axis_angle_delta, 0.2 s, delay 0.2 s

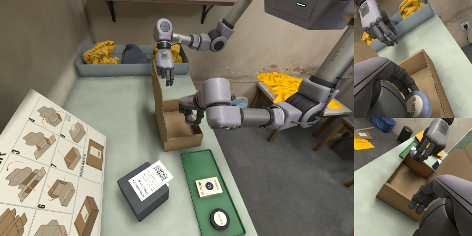R 454 -139 131, 0 0 -100, 9 100 0, 52, tips 15 13 125, 23 80 125, 5 80 126, -11 40 66, -27 37 60. L 419 122 114, 0 0 -100, -19 98 0, 45, tips 15 -15 124, 23 -74 125, 5 -75 125, -12 -42 56, -28 -40 51. Base. Camera 628 547 566, -23 -68 -70, -96 26 7

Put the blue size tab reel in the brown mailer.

right rotation: 0.99 -0.04 -0.10 0.1; gripper: 5.2; thumb: 0.0 0.0 0.0; index: 0.1 0.0 0.0; middle: 0.0 0.0 0.0; ring: 0.0 0.0 0.1; little: 0.0 0.0 0.0
left position: -0.1 -8.9 -1.4; rotation: 0.02 0.00 -1.00 10.4; gripper: 3.0; thumb: 0.1 -1.4 -0.2; index: -0.1 0.8 -0.1; middle: 0.0 0.7 -0.2; ring: 0.0 0.0 0.1; little: 0.0 0.0 0.1
